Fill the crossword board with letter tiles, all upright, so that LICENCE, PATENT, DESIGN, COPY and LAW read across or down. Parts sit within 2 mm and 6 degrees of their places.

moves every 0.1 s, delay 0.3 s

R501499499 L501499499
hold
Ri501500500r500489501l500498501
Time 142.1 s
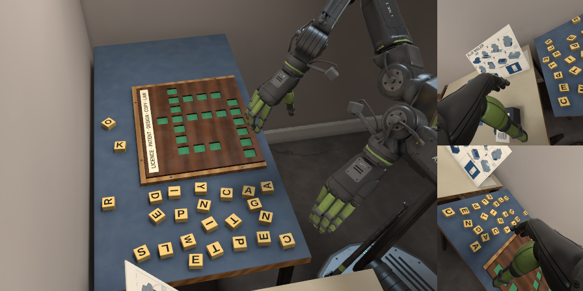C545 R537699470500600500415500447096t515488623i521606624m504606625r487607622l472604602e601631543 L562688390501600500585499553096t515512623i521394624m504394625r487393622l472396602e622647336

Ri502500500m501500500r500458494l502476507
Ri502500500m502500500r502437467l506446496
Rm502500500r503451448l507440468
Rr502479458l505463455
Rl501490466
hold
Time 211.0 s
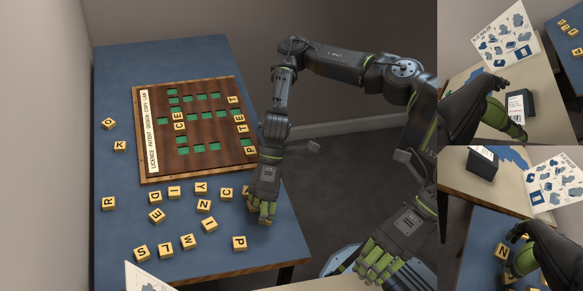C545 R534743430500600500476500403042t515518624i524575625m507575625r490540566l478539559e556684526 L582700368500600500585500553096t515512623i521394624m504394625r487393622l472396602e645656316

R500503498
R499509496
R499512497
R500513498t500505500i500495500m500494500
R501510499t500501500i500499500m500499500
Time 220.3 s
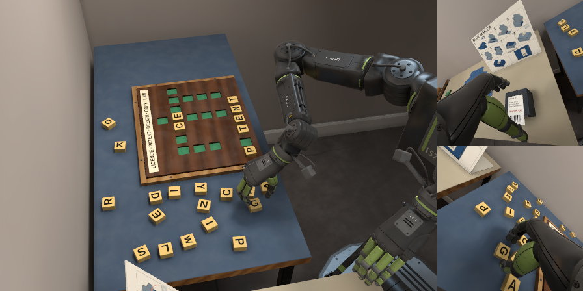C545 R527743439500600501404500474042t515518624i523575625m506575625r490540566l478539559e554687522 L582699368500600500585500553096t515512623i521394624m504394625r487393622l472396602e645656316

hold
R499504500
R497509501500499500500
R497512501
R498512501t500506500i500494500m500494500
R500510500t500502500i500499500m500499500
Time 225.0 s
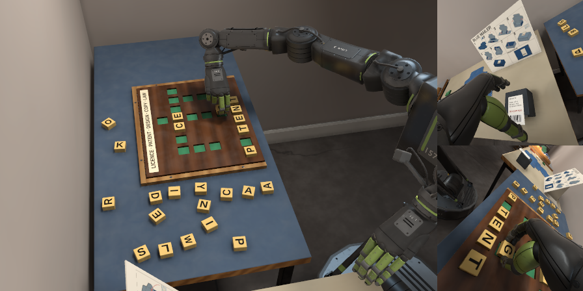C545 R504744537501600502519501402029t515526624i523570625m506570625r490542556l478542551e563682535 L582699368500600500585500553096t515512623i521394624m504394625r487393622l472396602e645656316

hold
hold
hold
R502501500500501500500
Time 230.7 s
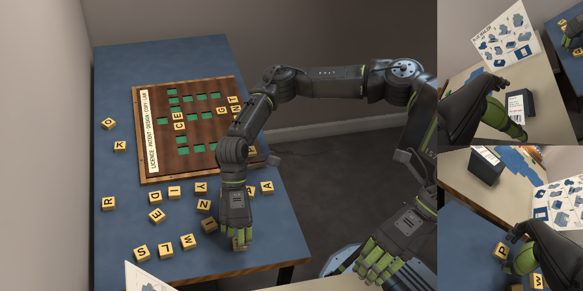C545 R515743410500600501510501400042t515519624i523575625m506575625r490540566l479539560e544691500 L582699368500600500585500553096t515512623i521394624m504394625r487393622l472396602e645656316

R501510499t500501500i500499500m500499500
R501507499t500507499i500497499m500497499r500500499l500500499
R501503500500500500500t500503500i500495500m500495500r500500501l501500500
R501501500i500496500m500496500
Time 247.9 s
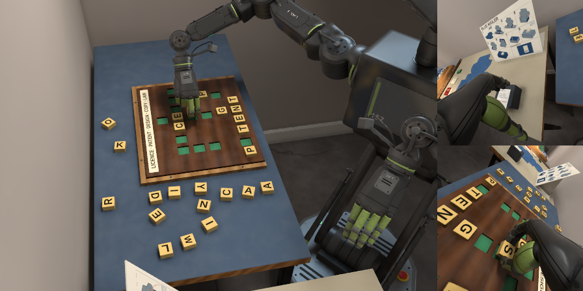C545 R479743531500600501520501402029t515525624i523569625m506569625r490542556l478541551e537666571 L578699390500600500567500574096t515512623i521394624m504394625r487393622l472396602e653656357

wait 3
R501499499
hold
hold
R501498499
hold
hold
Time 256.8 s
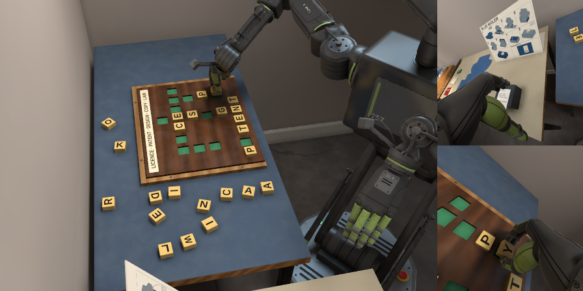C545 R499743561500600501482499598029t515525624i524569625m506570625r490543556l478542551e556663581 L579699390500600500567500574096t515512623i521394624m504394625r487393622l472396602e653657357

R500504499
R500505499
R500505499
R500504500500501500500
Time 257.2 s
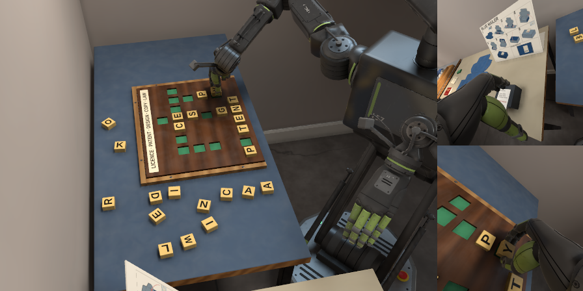C545 R499744561500600502482498598029t515525624i524569625m506570625r490543556l478542551e555663580 L579699390500600500567500574096t515512623i521394624m504394625r487393622l472396602e653657357

R501502500
hold
hold
hold
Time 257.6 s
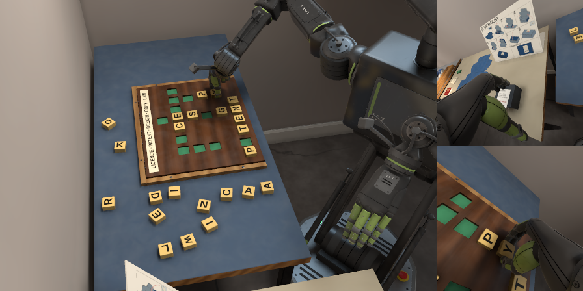C545 R499746561500600502482498598029t515525624i524569625m506570625r490543556l478542551e554664580 L579699390500600500567500574096t515512623i521394624m504394625r487393622l472396602e653657357

R500498499t501508498i499496499m500496499
R500497499t500501500i500499500m500499500
Rt500498500i500502500m500502500
R501496499t500496500i500504500m500504500
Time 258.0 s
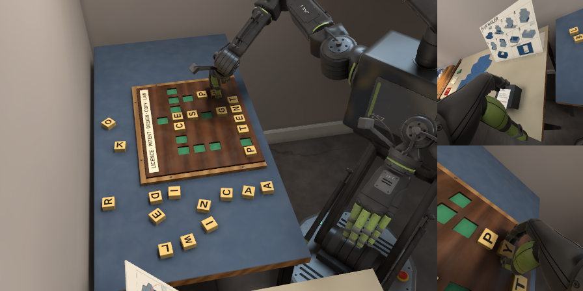C545 R499747561500600502483498598029t515525624i524569625m506570625r490543556l478542551e554664580 L579699390500600500567500574096t515512623i521394624m504394625r487393622l472396602e653657357

R501490499500499500500t500496500i500505500m500505500
R498485499500498500500t500496500i500503500m500503500
R487482494500493500500i500502500r500499502l500499501
R474483486500485500500r500498506l501498505
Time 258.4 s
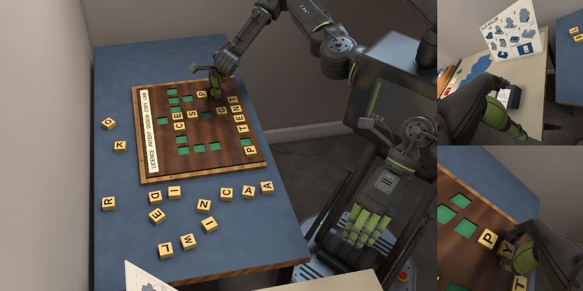C545 R499746560500600502483498598035t515523624i524572625m506572625r490543556l478542551e554664580 L579699390500600500567500574096t515512623i521394624m504394625r487393622l472396602e653657357

R459488475500476500500t500499500m500501500r500499504l500498504e482506494
R448493465500469500500r500497504l501498506e475510491
R446497456500465501500r500498504
R450498450500463501500l501500504
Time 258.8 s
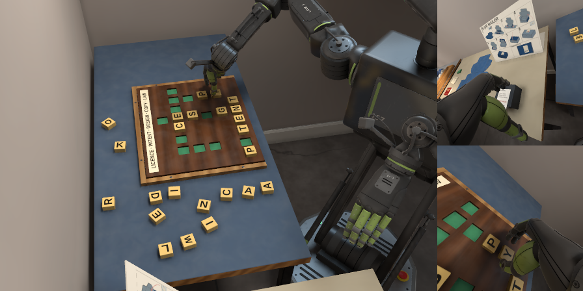C545 R493739558500600501472499596041t515519624i524575625m506575625r490542558l478541552e554663580 L579699390500600500567500574096t515512623i521394624m504394625r487393622l472396602e653657357

R457498444500463501500l500500502
R463498439500463501500r500501501
R471498436500463501500r500501501
R478498433500463501500r500501501
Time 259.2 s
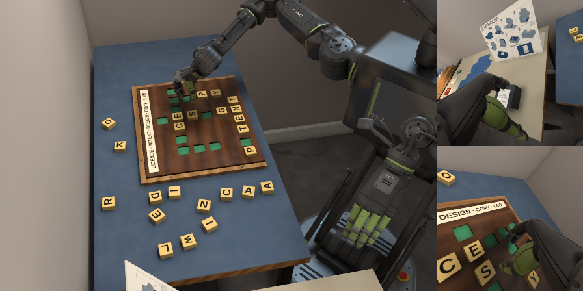C545 R471738540500600501429500571042t515519624i524575625m507576625r490539564l479539558e541667574 L578699390500600500567500574096t515512623i521394624m504394625r487393622l472396602e653657357

R487498432499464501500r500500501
R495499431499464501500
R503498430499463501500
R510498431500463500500
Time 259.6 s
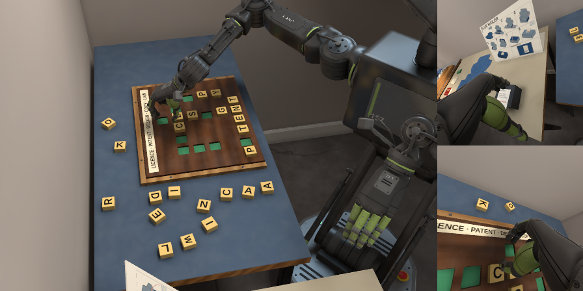C545 R457738513500600501403500524042t515518624i524575625m507576625r490540565l479539559e529671565 L578699390500600500567500574096t515512623i521394624m504394625r487393622l472396602e653657357

R518498435500464500500
R525499437500463500500
R533499441500463500500e485504479
R538499445500464500500
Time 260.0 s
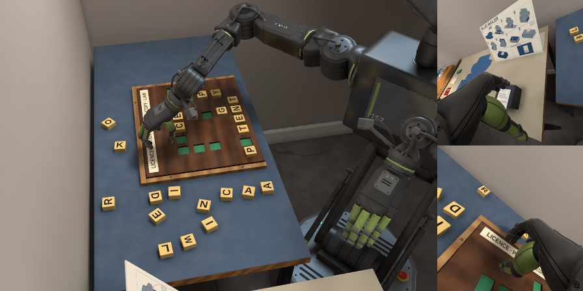C545 R457738484500600501405501470042t515518624i524575625m507576625r490540566l479539560e520676556 L578699390500600500567500574096t515512623i521394624m504394625r487393622l472396602e653657357

R544501450499464500500
R548505455500464500500
R545507465500469500500
R539508474500475500500
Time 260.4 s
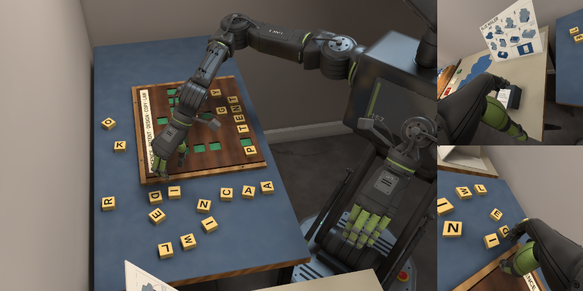C545 R470738458500600502434501425042t515518624i524575625m507576625r490540566l479539560e514678546 L578699390500600500567500574096t515512623i521394624m504394625r487393622l472396602e653656357

R526507485499484500500
R513505494499492500500
R504502500500497500500
hold
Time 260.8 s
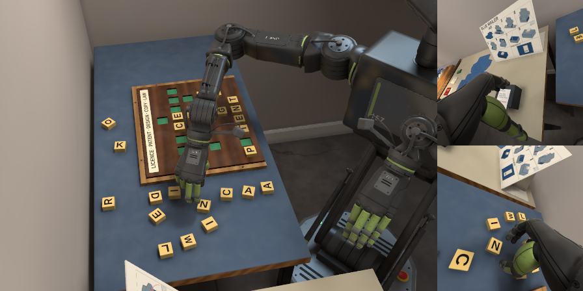C545 R488742441500600502475502403042t515518624i524575625m507576625r490540566l479539560e510682537 L578700390500600500567500574096t515512623i521394624m504394625r487393622l472396602e653656357

R501499500
hold
hold
R500503499
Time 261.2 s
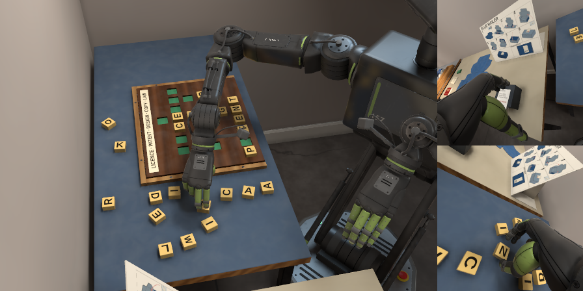C545 R491743440500600501482501402042t515518624i524575625m507576625r490540566l479539560e510683536 L578699390500600500567500574096t515512623i521394624m504394625r487393622l472396602e653656357

R498508497
R498512497
R500512498t500505500i500494500m500495500
R501510499t500501500i500499500m500499500
R501507500t500507499i500497499m500497499r500500499l500500499
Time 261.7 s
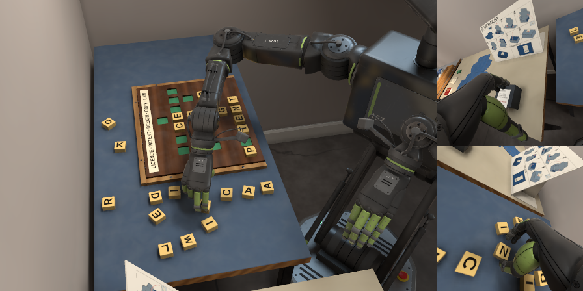C545 R490746439500600501482501402042t515518624i524575625m507576625r490540566l479539560e509683535 L578699390500600500567500574096t515512623i521394624m504394625r487393622l472396602e653656357

Rt500504500i500495500m500495500r500501500l501500500
R501501500i500496500m500496500r500500501
R501500500t500498501i500502501m500496501r500500501l500500501
Rt500505499i500499500m500500499l500501500
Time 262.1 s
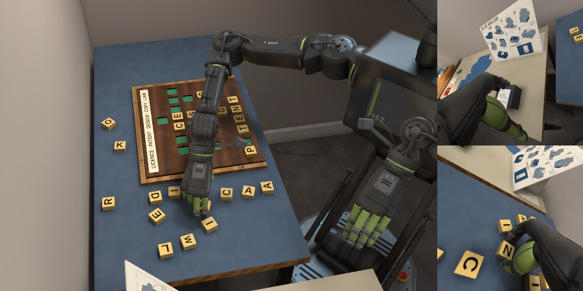C545 R490750439500600501482501402034t515523624i524572625m506573625r490540565l479539559e509685534 L578700390500600500567500574096t515512623i521394624m504394625r487393622l472396602e653656357

Rt501512498i499495499m500497499r500500497l500500498
Rt502518496i499492498m500495498
R501496500t501515496m499494498r500500497l501500497
R502485500t501516496i499491498m499491498r500500497e499492500
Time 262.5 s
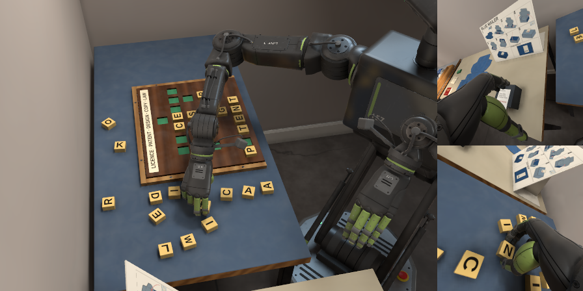C545 R490751439500600501482501402031t515525624i524570626m507570625r490540565l479539559e509685534 L578699390500600500567500574096t515512623i521394624m504394625r487393622l472396602e653656357

R501472501r500500497l501501497
R500466504500501500500r500500497
R497468510500504500500r500500497l500500498
R488479524500509500500r500500497l500500498
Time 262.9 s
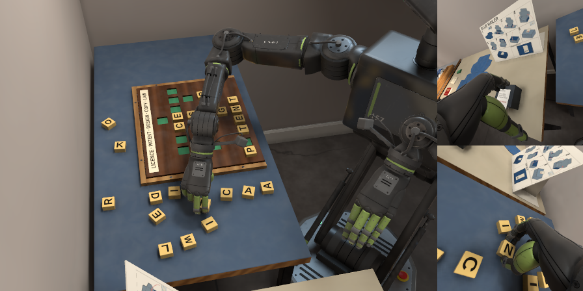C545 R490745439500600501482501402029t515526624i523570625m506570625r490540561l479539556e509682535 L578700390500600500567500574096t515512623i521394624m504394625r487393622l472396602e653656357

R480490539500515500500
R476497552500519500500r499501498l500501498
R475498559500521500500
R476499562500522500500
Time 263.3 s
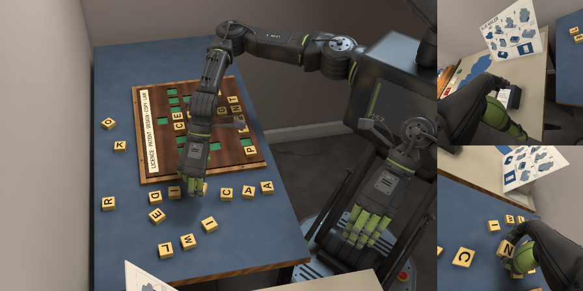C545 R485736449500600501469501405029t515526624i523570625m506570625r491540558l479540553e513679544 L578700390500600500567500574096t515512623i521394624m504394625r487393622l472396602e653656357

R478499562500522500500r500502499l500501499
R480499564501522500500
R482499565501522500500
R485499567500522500500e531491527
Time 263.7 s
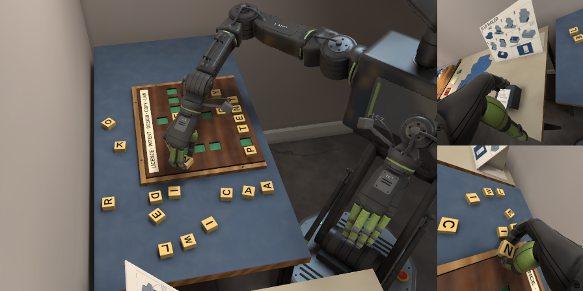C545 R475736472500600501444501417029t515526624i523570625m506570625r490541557l479541552e521675556 L578699390500600500567500574096t515512623i521394624m504394625r487393622l472396602e653656357

R488499568500522500500
R490499568500522501500
R493500567501522500500
R496503565501521500500
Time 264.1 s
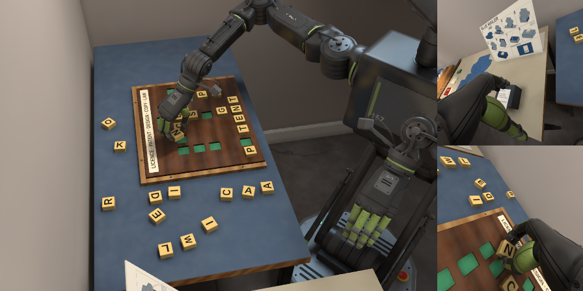C545 R468736500501600501420501440029t515526624i523570625m506570625r490542556l478542551e534670569 L578699390500600500567500574096t515512623i521394624m504394625r487393622l472396602e653656357

R497507561501520500500
R499511548500516500500
R501513530500510500500
R501512515
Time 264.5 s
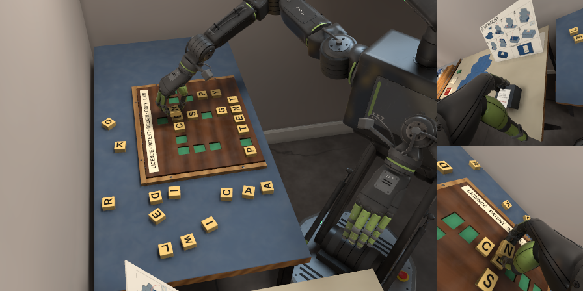C545 R464738533501600502404501472029t515526624i523570625m506570625r490542556l478542551e549665578 L579699390500600500567500574096t515512623i521394624m504394625r487393622l472396602e653656357

R501508503
R500504499
hold
hold
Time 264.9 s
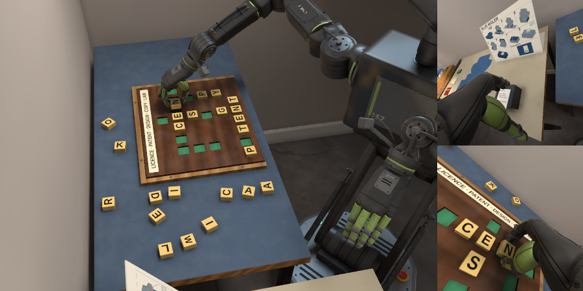C545 R465743541501600501402501480029t515526624i523570625m506570625r490542556l478542551e550664579 L579699391500600500567500574096t515512623i521394624m504394625r487393622l472396602e653656357

R501498499
hold
R501500499e501505501
R501502500500499501500t500516496m500491497r500501500e501505501
R501504500
R500504500
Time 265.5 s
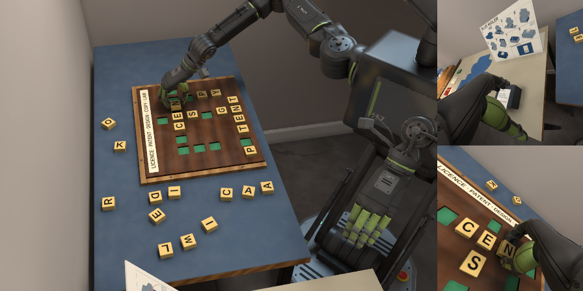C545 R465743541501600502402501480029t515526624i523570625m506570625r490542556l478542551e550664578 L579699390500600500567500574096t515512623i521394624m504394625r487393622l472396602e653656357

R500505499
R501504499
R501502499
hold
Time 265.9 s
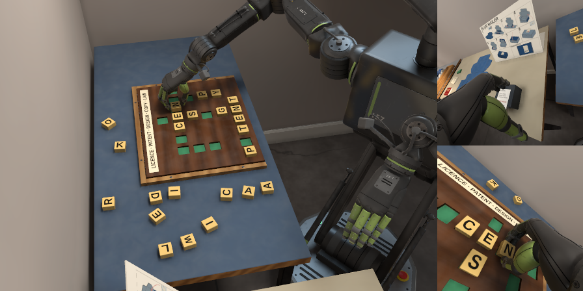C545 R464745541500600502402500479029t514526624i523569625m506570625r490543556l478542551e550666579 L579699390500600500567500574096t515512623i521394624m504394625r487393622l472396602e653656357

hold
hold
R501498499t500508498i500496499m500496498
R501497499t500499500i500499500m500499500
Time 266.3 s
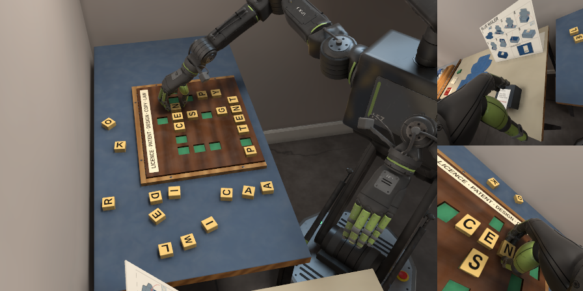C545 R464747541500600502402500479029t514525624i523569625m506569625r490543556l478542551e549666578 L578699390500600500567500574096t515512623i521394624m504394625r487393622l472396602e653656357

Rt500498500i500502500m500502500
R501496499t500496500i500504500m500504500
R501490499t500494500i500506500m500506500r500499502l500499501
R501484497500499500500i500504500r500500504l501497503
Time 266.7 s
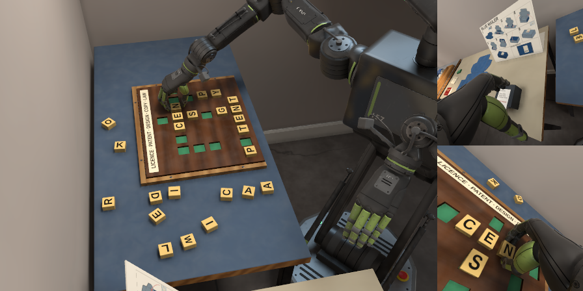C545 R464747541500600502402500479032t514524624i524570625m506570625r490543556l478542551e549666578 L578699390500600500567500574096t515512623i521394624m504394625r487393622l472396602e653656357

R500481486500493500500t501497500m500502500r500499504l500498505
R499481472500486500500l500499503
R497488454500477500500r500497504l500500502
R495494440500470500500r500498504l501500502
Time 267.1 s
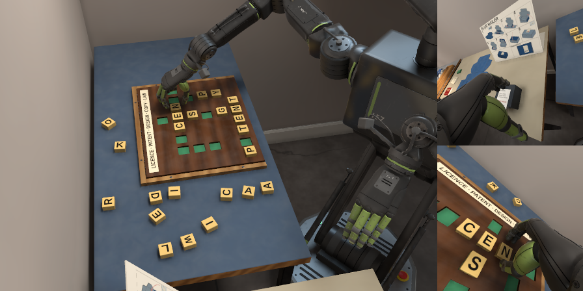C545 R464742540500600502403500477043t514518624i524576625m506576625r490542559l479539553e550665579 L579699390500600500567500574096t515512623i521394624m504394625r487393622l472396602e653656357

R494497433500467500500r500499504
R495498432500466500500l500500502
R495498430500465500500r500500502l500500502
R495498430500465500500
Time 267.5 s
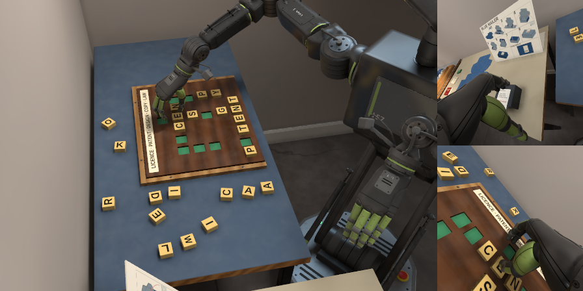C545 R463738519500600501417501444043t515518624i524576625m506576625r490540564l479539557e543667575 L579699390500600500567500574096t515512623i521394624m504394625r487393622l472396602e653656357

R495498430500465501500l500500501
R495499431500465501500l500500501
R495501432500466501500
R495504433500466500500
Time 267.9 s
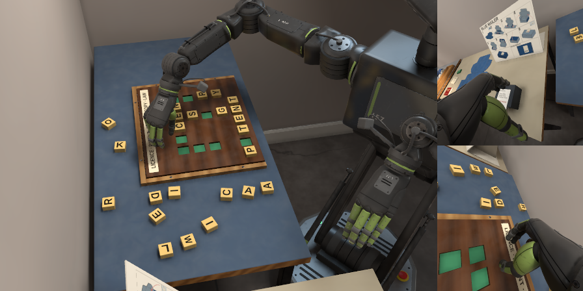C545 R460738485501600502462502408043t515518624i524576625m506576625r490540566l479539559e521675557 L578699390500600500567500574096t515512623i521394624m504394625r487393622l472396602e653656357

R495506440500470501500e474512430
R497508449500475501500e481508432
R498506470500484501500
R500504486500492501500
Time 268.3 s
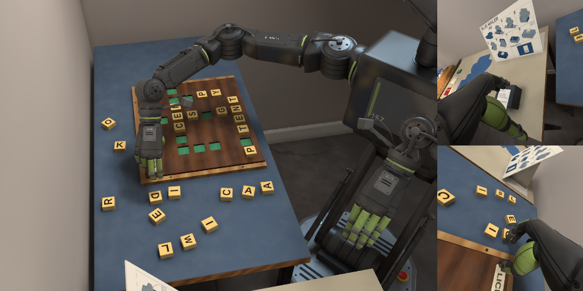C545 R457741456501600502510502400043t515518624i524576625m506576625r490540566l478539560e507681528 L578700390500600500567500574096t515512623i521394624m504394625r487393622l472396602e653656357

R501502497
hold
hold
hold
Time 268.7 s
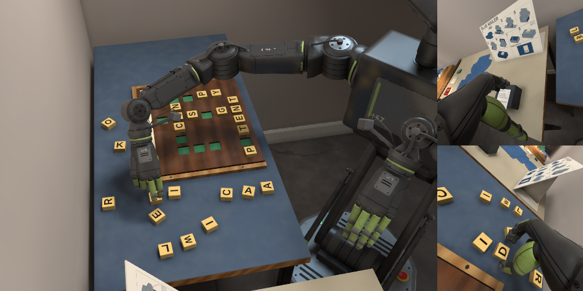C545 R456743448500600502525502403043t515518624i524576625m506576625r490540566l478539560e505683516 L578700390500600500567500574096t515512623i521394624m504394625r487393622l472396602e653656357

R500504498
R500509496
R501512497
R501512499t500506500i500494500m500494500
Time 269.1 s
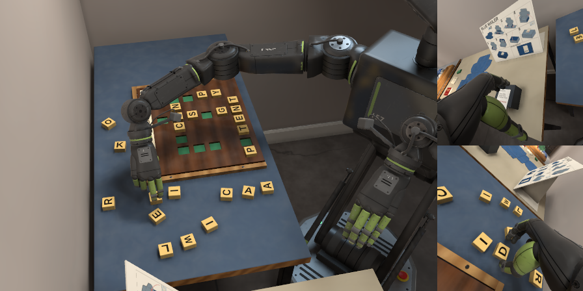C545 R456743448500600502525502403043t515518624i524576625m506576625r490540566l478539560e505683516 L578699390500600500567500574096t515512623i521394624m504394625r487393622l472396602e653656357

R501510500t500502500i500499500m500499500
R501507500t500507499i500497499m500497499r500501499l501500499
R501503500t500504500i500495500m500495500r500501500l501500500
R501501500i500496500m500496500
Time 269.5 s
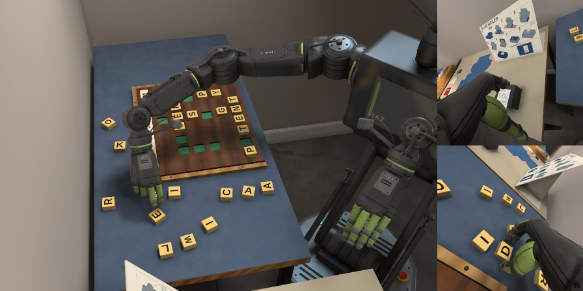C545 R456749447500600502525502403038t515520624i524573625m506573625r490540566l478539560e505686513 L578700390500600500567500574096t515512623i521394624m504394625r487393622l472396602e653656357

Rt500498501i500499501m500499501
Rt500505499i500499500m500500499r500500499
Rt501513497i499496499m500496499r500500497l500500498
Rt501517496i499493498m500493498l500500497
R502496500t501515496r500500497
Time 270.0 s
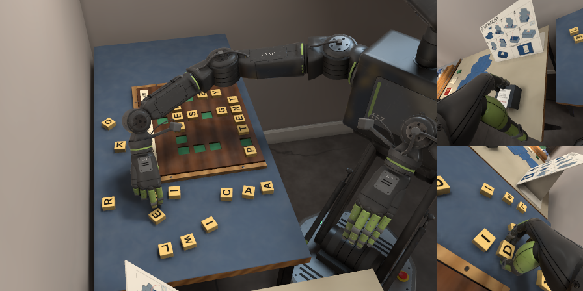C545 R456751447500600502525502403033t515523625i524570626m506570625r490541566l479539559e505687512 L578699390500600500567500574096t515512623i521394624m504394625r487393622l472396602e653656357

R502484500t501516496i499491498m499491497r500500497l501500497
R502470500
R501464502500502500500r499500497l501501498
R501467505500507500500m500492498r499500497l500500498 L502499500
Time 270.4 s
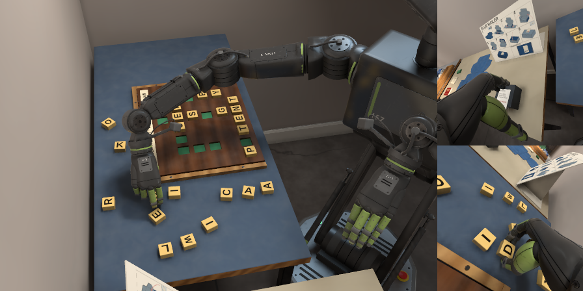C545 R456750447500600502525502403030t515526624i523570625m507570625r491541563l479539557e505686513 L578700390500600500567500574096t515512623i521394624m504394625r487393622l472396602e653656357

R498478512499518500500
R495490519499528499500r500501497l500500498e505490535
R493497526500536499500
R492498529500540500500
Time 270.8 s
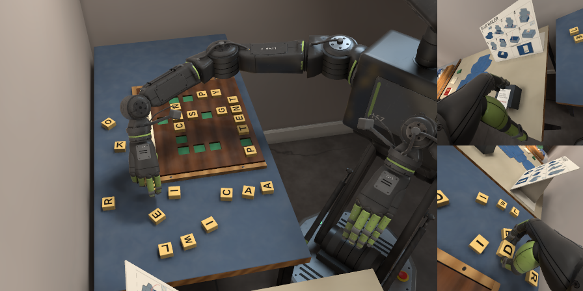C545 R456738447500600502520502402029t515525624i523569625m506569625r490540560l479540554e505682517 L578700390500600500567500574096t515512623i521394624m504394625r487393622l472396602e653656357

R492498531499542500500r500501499l500501499
R492498532499543500500
R494499534499543500500
R494499536499543500500r500501499l500501499
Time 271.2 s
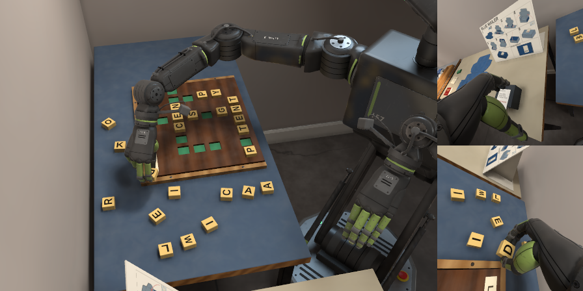C545 R452736459500600502464502407029t515525624i523569625m506569625r490541557l479540552e510677538 L578699390500600500567500574096t515512623i521394624m504394625r487393622l472396602e653656357

R495498538500543500500
R496499539500543499500
R497499539500542500500
R499499540500543500500
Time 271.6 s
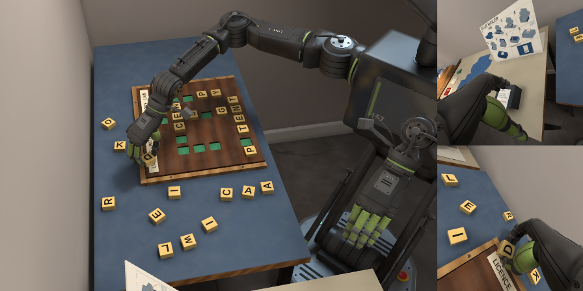C545 R448736474500600500416500446029t515525624i523569625m506569625r490542556l478541551e516676549 L578699390500600500567500574096t515512623i521394624m504394625r487393622l472396602e653656357

R501499541500543500500
R503499541501543500500
R505499541501543500500
R507499540500542499500
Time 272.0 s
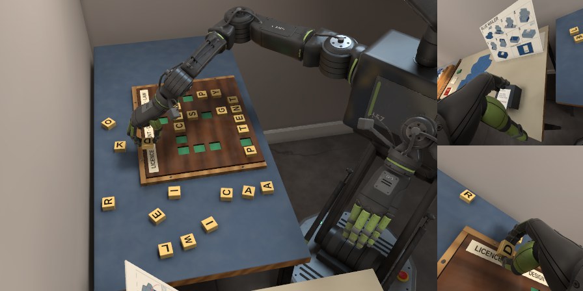C545 R447736489500600500400500497029t515525624i523569625m506569625r490543556l478541551e518675552 L578700390500600500567500574096t515512623i521394624m504394625r487393622l472396602e653656357

R509499539500543499500
R511500538501543499500
R512504535501541499500
R512509531501538499500
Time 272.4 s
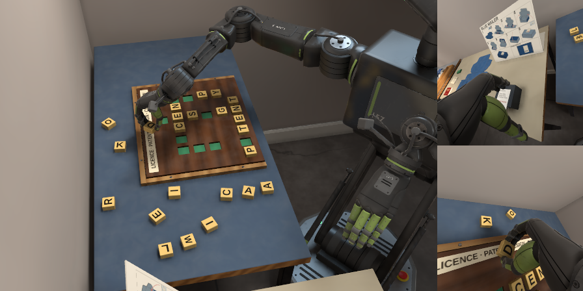C545 R449736507499600500417499556029t515525624i523569625m506569625r490543556l478541551e518675553 L578700390500600500567500574096t515512623i521394624m504394625r487393622l472396602e653656357

R509512523500530499500
R507513515500520499500
R505511507500510499500
R502508502
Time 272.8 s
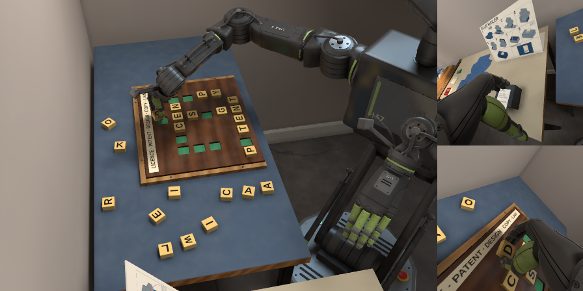C545 R453738522499600502464498593029t515525624i523569625m506569625r490543556l478541551e517676551 L578699390500600500567500574096t515512623i521394624m504394625r487393622l472396602e653656357

R501503500
hold
hold
hold
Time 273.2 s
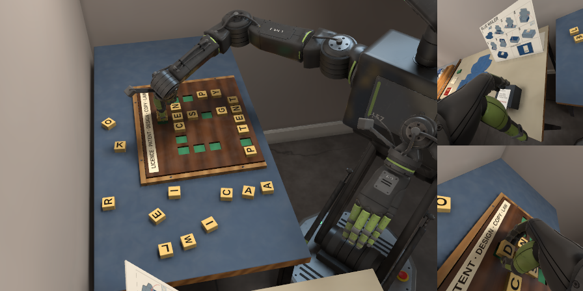C545 R454743526500600502482498598029t515525624i523569625m506569625r490543556l478541551e516677549 L578700390500600500567500574096t515512623i521394624m504394625r487393622l472396602e653656357

hold
hold
R501498501
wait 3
R501500500500499500500
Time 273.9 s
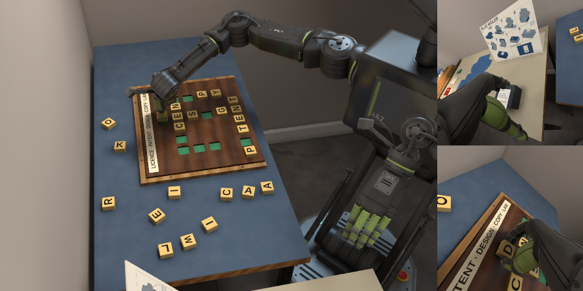C545 R454743526500600502482498598029t515525624i523569625m506569625r490543556l478541551e516677549 L578700390500600500567500574096t515512623i521394624m504394625r487393622l472396602e653656357

R501502499
R501504499
R501505500
R501505500
R502504500
